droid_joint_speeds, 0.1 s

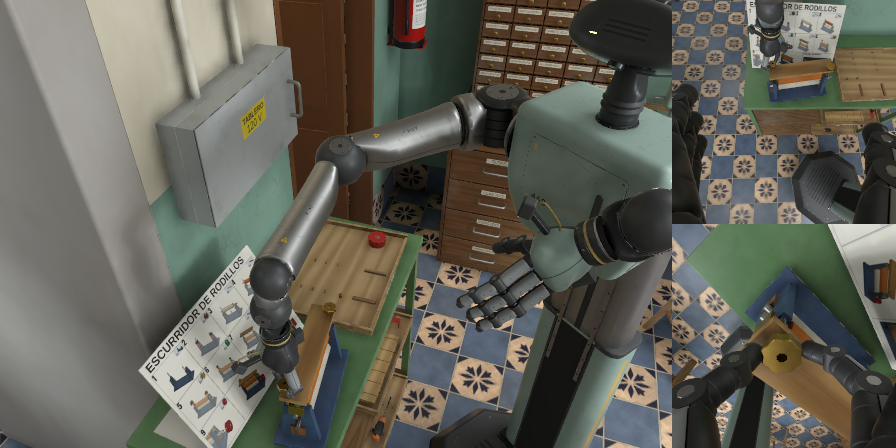R joints 87 19 -108 57 -72 8 -145, 648 -190 210, -1 1 -100, 8 -100 -1, 28, tips 0 -26 144, 23 101 130, 0 21 146, -23 101 130. L joints 103 62 -53 142 -71 17 -142, 415 90 621, 40 -62 -68, -85 -53 -2, 126, tips 0 76 145, 23 -74 147, 0 -74 147, -23 -74 147. Torso joints 939. Base. Camera 890 467 1195, -39 -67 -63, -85 53 -3

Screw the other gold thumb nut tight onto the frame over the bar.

[0.03, 0.03, -0.08, 0.10, 0.09, 0.01, 0.38, 0.90, 0.000, 0.023, -0.013, 0.000, -0.016, 0.015, 0.000, -0.029, -0.019, 0.000, -0.011, 0.011, -0.01, 0.01, 0.00, 0.01, 0.01, -0.01, 0.00, 0.00, 0.000, 0.000, 0.000, 0.000, 0.000, 0.000, 0.000, 0.000, 0.000, 0.000, 0.000, 0.000, 0.006, 0.000, 0.000, 0.00]
